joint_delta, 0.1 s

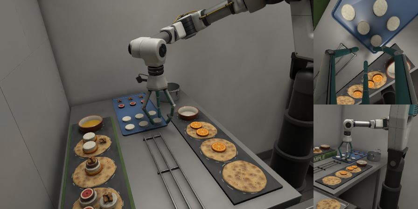R joints 53 52 -64 93 -112 87 27, 502 -252 50, 0 0 -100, -99 -17 0, 54, tips 0 -33 199, 29 17 200, -29 17 199. Torso joints 530. Base. Camera 757 447 499, -30 -84 -45, -93 37 -7

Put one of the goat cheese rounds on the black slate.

R520497495420510481315501t500499500i500501500m500501500
